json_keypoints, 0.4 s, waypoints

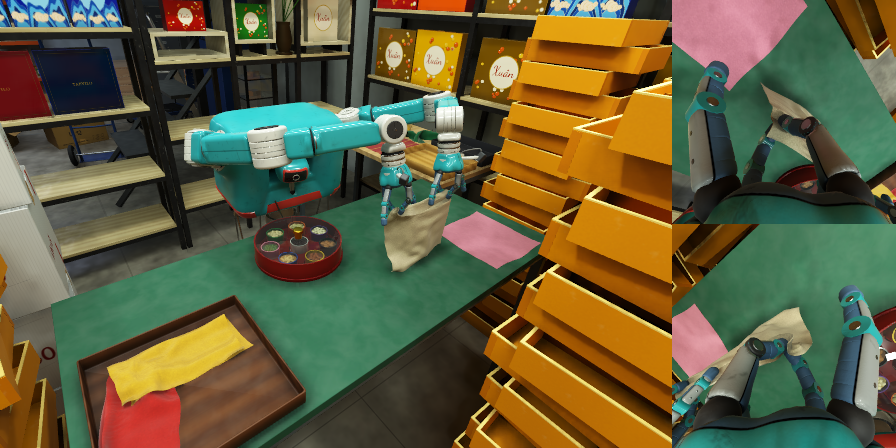R 540 70 192, 27 6 -96, -93 -26 -28, 0, tips 0 -2 121, 75 0 122, 0 9 121, -76 0 122. L 542 265 187, 22 1 -98, 98 3 22, 0, tips 0 0 122, 75 0 122, 0 -12 121, -75 0 122. Base. Camera 1097 -560 648, -68 52 -52, 59 81 4
{"right": {"points": [507.7, 62.5, 306.9, 549.7, 72.6, 194.5, 531.2, 67.5, 188.9], "thumb": [0.0, -1.6, 120.6], "index": [75.3, 0.0, 121.7], "middle": [0.0, 9.3, 120.7], "ring": [-75.6, 0.0, 121.6]}, "left": {"points": [516.3, 264.5, 304.3, 552.0, 265.6, 189.3, 532.5, 265.0, 184.9], "thumb": [0.0, 0.2, 122.0], "index": [75.5, 0.0, 121.6], "middle": [0.0, -12.3, 121.4], "ring": [-74.9, 0.0, 122.3]}, "base": [0.0, 0.0, 0.000]}

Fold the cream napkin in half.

{"right": {"points": [489.3, 66.1, 283.4, 522.7, 74.3, 168.0, 504.0, 68.6, 163.9], "thumb": [0.0, 19.4, 103.3], "index": [75.7, 0.0, 121.9], "middle": [0.0, -21.3, 95.1], "ring": [-75.2, 0.0, 121.7]}, "left": {"points": [497.1, 266.2, 281.0, 526.3, 267.2, 164.2, 506.6, 266.5, 161.0], "thumb": [0.0, -23.3, 101.9], "index": [76.1, 0.0, 121.4], "middle": [0.0, 21.2, 94.1], "ring": [-74.8, 0.0, 122.3]}}
